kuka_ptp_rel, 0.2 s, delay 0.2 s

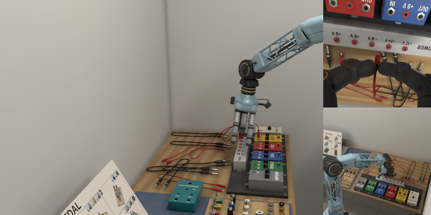R joints -27 17 -50 111 -156 -52 41, 639 -138 129, 16 4 -99, -25 97 0, 2, tips 0 -14 159, 30 95 176, 0 11 160, -30 95 176. Torso joints 320. Base. Camera 241 1500 722, 41 -87 -27, -91 -41 -5

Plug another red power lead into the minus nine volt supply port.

PTP_REL {A1 0.08, A2 0.23, A3 0.06, A4 -0.01, A5 0.19, A6 0.07, A7 -0.13}
GRIP(0.6)
